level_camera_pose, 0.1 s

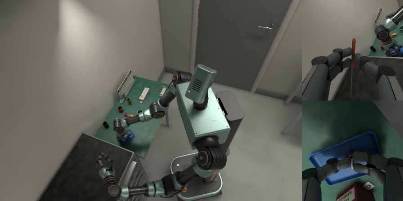R -395 1516 705, 0 100 0, -93 0 -37, 2, tips 0 -11 130, 12 8 131, -12 9 131. L -407 1105 408, -39 22 90, 69 71 13, 0, tips 0 10 146, 12 -8 147, -12 -8 146. Base. Camera 1533, -10 81 57, 99 12 0
R401879426500600500407500463002t500500500i500500500m500500500 L398776352461522590569571513000t500500500i500500500m500500500 B500500500

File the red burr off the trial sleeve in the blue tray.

R401873426500600500407500463000t500507496i500494497m500495498 Lt500485493i500511495m500512494
